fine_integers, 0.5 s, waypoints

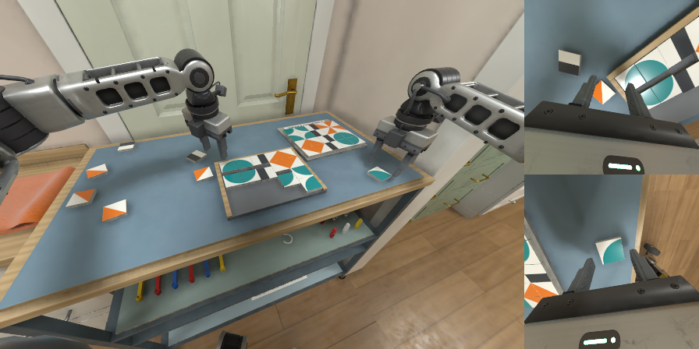R 564 -260 56, -1 0 -100, -76 -65 0, 63. L 511 220 85, 17 5 -98, -37 -92 -11, 52. Base. Head 10 42. Camera 123 15 368, 73 13 -67, 17 -98 0
56448,-26031,5562,28550,-13090,-85,6336,51075,22010,8491,-29938,5845,-2378,5240,0,0,0,1746,7336

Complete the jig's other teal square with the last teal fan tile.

56462,-26176,5043,28563,-13156,42,6336,53934,41426,9490,-30527,-1419,-3512,5240,-1,-4,-1,1738,7336
